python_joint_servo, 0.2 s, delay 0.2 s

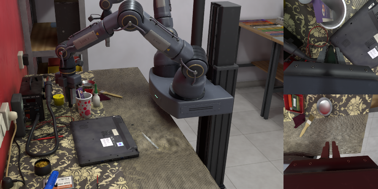R joints 0 3 -23 111 -20 60 -13, 341 -378 233, 0 0 -100, 0 -100 0, 8. L joints -13 55 0 71 -23 61 -109, 576 89 125, 0 1 -100, -70 71 0, 26. Torso joints 497. Base. Camera 588 1452 747, -22 -89 -41, -97 23 1
right.servo_j([-0.005, 0.050, -0.397, 1.945, -0.350, 1.041, -0.233])
right.gripper.move(0.008)
left.servo_j([-0.232, 0.958, 0.009, 1.244, -0.410, 1.059, -1.904])
left.gripper.move(0.026)
torso.move(0.497)
base.move(0.000, 0.000, 0.000)

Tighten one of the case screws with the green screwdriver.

right.gripper.move(0.009)
left.servo_j([-0.143, 0.970, 0.165, 1.242, -0.549, 1.096, -2.537])
left.gripper.move(0.000)
